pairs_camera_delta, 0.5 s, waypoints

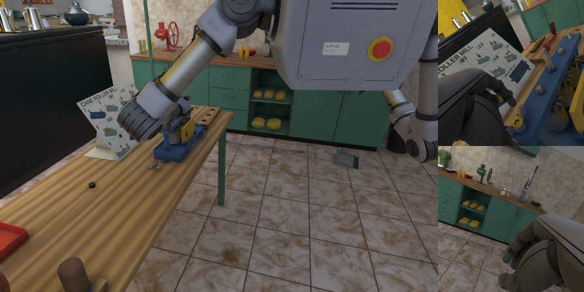R 600 -238 1122, -15 62 77, 42 -66 62, 14, tips 15 32 124, 22 61 125, 5 61 125, -11 40 66, -27 38 60. L -236 -96 1150, -2 76 65, 59 53 -61, 35, tips 15 -12 124, 24 -81 125, 5 -43 74, -11 -40 66, -27 -38 60. Base. Camera 645, 1 -88 -48

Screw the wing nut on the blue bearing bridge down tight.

R: position x=+0 y=+0 z=+0 thumb thumb_x=+0 thumb_y=+0 thumb_z=+0 index index_x=+0 index_y=+0 index_z=+0 ring ring_x=+0 ring_y=+0 ring_z=+0 little little_x=+0 little_y=+0 little_z=-1 | L: position x=-10 y=-4 z=-5 rotation rx=-11.7 ry=+12.5 rz=+29.3 thumb thumb_x=+0 thumb_y=+0 thumb_z=+0 index index_x=+0 index_y=+0 index_z=+0 middle middle_x=+0 middle_y=+0 middle_z=+0 ring ring_x=+0 ring_y=+0 ring_z=-1 little little_x=+0 little_y=+0 little_z=+0 | base forward=+0 left=+0 turn_left=+0.0
